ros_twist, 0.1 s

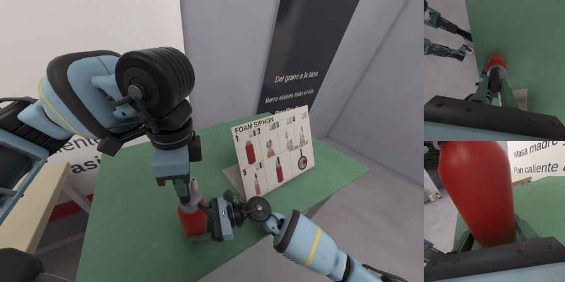R 377 122 55, -30 93 -19, 95 31 0, 76. L 367 118 268, 0 0 -100, 94 33 0, 25. Base. Head 12 37. Camera 200 18 523, 78 17 -60, 21 -98 0

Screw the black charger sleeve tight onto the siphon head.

right_twist: {linear: {x: 0.000, y: 0.000, z: 0.000}, angular: {x: 0.00, y: 0.00, z: 0.00}}
right_gripper: {position: 0.065}
left_twist: {linear: {x: 0.004, y: 0.001, z: -0.001}, angular: {x: 0.04, y: 0.00, z: -0.03}}
left_gripper: {position: 0.035}
cmd_vel: {linear: {x: 0.000, y: 0.000}, angular: {z: 0.00}}
head: {pan: 0.00, tilt: 0.00}
